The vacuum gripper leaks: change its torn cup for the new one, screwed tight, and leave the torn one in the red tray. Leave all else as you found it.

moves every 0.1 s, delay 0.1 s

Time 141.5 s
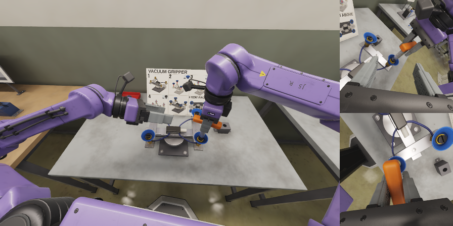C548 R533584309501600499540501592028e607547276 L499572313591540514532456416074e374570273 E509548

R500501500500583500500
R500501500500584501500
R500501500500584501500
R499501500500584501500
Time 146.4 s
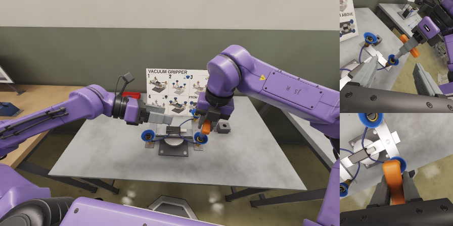C548 R533584309499600499592501460028e607553278 L499572313591540514532456416074e374570272 E509548

R499501500500583500500
R499500500500579500500
R500498500500559501500
R500494500500535501500
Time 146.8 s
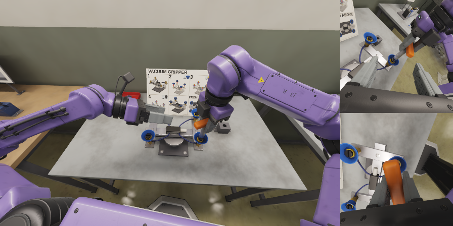C548 R533584309500600500528501404028e607557280 L499572313591540514532456416074e374570273 E509548

R500491500
R500490500500501500500
R499493500500476500500e499494499
R499496499500451500500e500491497
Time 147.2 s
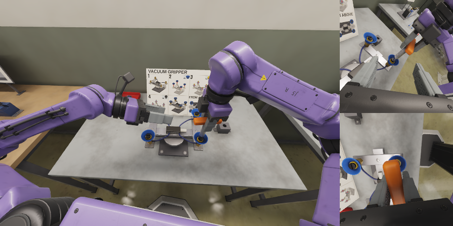C548 R533582309499600500510501400028e606557280 L499572313591540514532456416074e374570273 E509548

R500498500500431500500e502490495
R500499500500421500500
R500499500500418501500
R500499499500417501500
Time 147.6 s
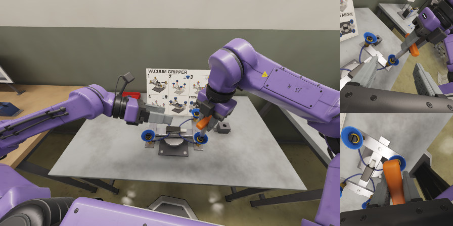C548 R532582309499600499563500422028e606554279 L499572313591540514532456416074e374570273 E509548

R500499499500417501500
R501499500501417501500
R501499500500417501500
R500499500500417500500
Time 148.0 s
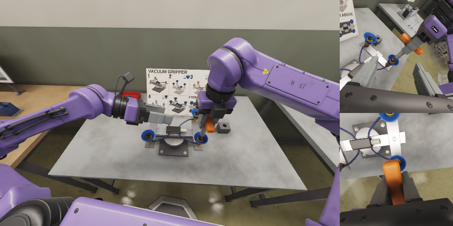C548 R532582309499600498600501501028e607549277 L499572313591540514532456416074e374570273 E509548

R500500499500417500500e498489496
R500500500500416500500
R500500500500416501500
R501499500500420501500
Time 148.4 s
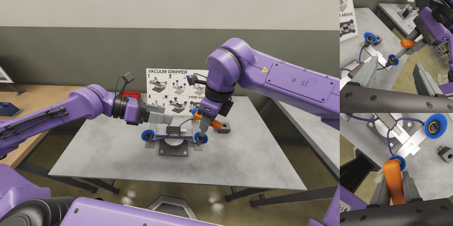C548 R533582309501600498553501585028e606546275 L499572313591540514532456416074e374570273 E509548

R500499500500441501500
R500499500500466500500
hold
hold
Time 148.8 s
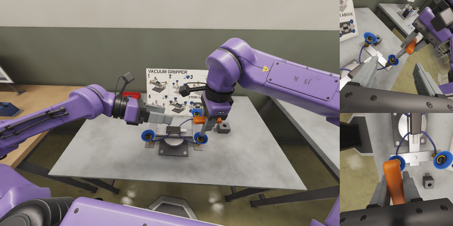C548 R533582309501600499496501600028e606543274 L499572313591540514532456416074e374570273 E509548

hold
hold
R501502499500495500500
R501505499500492500500
R501509499500492500500
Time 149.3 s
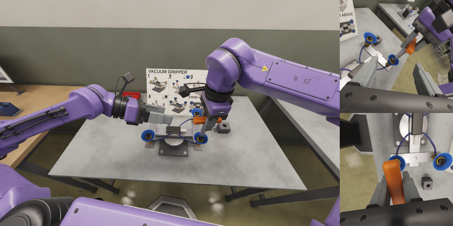C548 R533582309501600499492501600028e606543274 L499572313591540514532456416074e374570273 E509548

R500510499500499500500
R500508500500523500500e502509504
R500505499500548500500e500511506
R500501499500569500500
